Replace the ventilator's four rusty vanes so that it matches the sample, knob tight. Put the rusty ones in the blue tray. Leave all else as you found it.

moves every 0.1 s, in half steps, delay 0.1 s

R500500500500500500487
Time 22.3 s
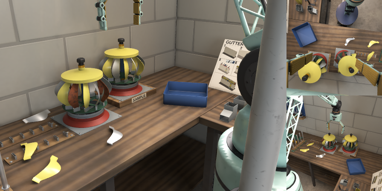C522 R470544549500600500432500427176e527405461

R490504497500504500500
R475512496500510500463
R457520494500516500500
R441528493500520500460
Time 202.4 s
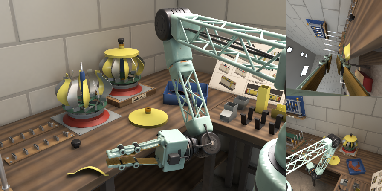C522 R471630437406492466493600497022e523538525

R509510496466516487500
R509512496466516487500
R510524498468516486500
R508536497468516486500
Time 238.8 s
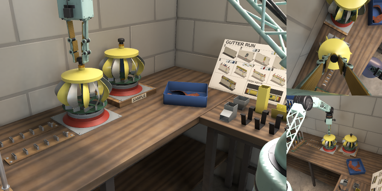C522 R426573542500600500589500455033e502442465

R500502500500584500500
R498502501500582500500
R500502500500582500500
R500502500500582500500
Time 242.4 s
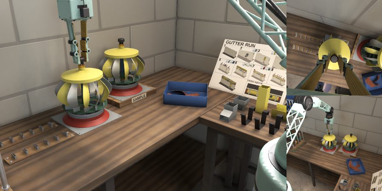C522 R426574542500600500557500582033e502442465

hold
hold
R500498500500496500500
R500500500500470500500
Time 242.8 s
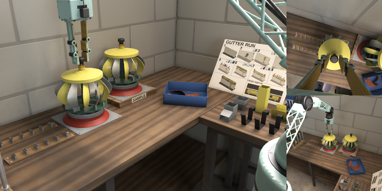C522 R426574542500600500556500583043e502442466

R500500500500436500500
R500500500500418500500
R500500500500414500500
R500500500500414500500
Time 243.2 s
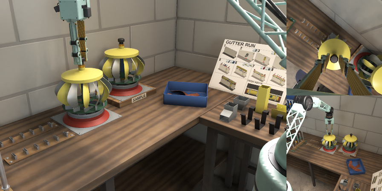C522 R426574542500600500514500599043e502442465

R500500500500414500500
R500500500500416500500
R500500500500416500500
R500500500500414500500
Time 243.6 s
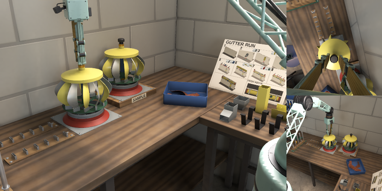C522 R426574542500600500454500589043e502442465

R500500500500414500500
R500500500500416500500
R500500500500416500500
R500500500500414500500
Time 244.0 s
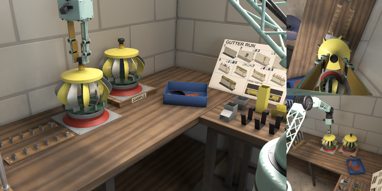C522 R426574542500600501411500545043e502442465

R500500500499414498500
R500500500499416498500
R500500500500416500500
R500500500500414500500
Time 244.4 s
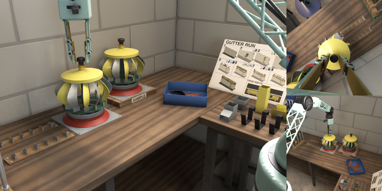C522 R426574542500600500401500485043e502442465

R500500500500414500500
R500502500500416500500
R502500499500416500500
R500498500500414500500
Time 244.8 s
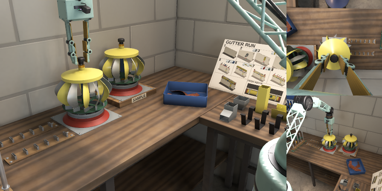C522 R426574542500600500429500430043e502442465

R500500500500414500500
R500500500500416500500
R500500500500416500500
R500500500500414500500
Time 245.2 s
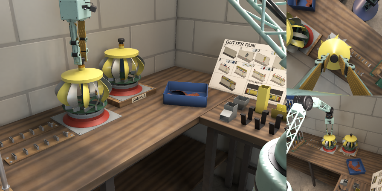C522 R426574542500600500483500401043e502442465

R500500500500414500500
R500500500500416500500
R500500500500416500500
R500500500500416500500
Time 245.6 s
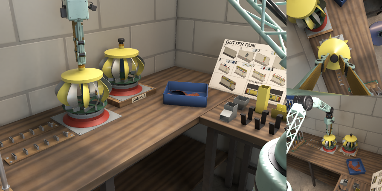C522 R426574542500600500544500410043e502442465

R500500500500414500500
R500500500500414500500
R500500500500430500500
R500500500500464500500
